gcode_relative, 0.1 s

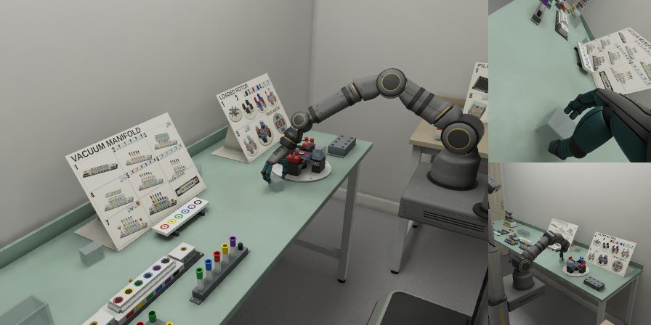R 595 195 843, 0 0 -100, 54 84 0, 45, tips 13 10 104, 20 68 105, 6 68 105. Base. Camera 2 1340 1523, 48 -76 -43, -85 -53 -1

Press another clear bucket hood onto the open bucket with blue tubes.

G91 G1 X0.6 Y0.6 Z-0.6
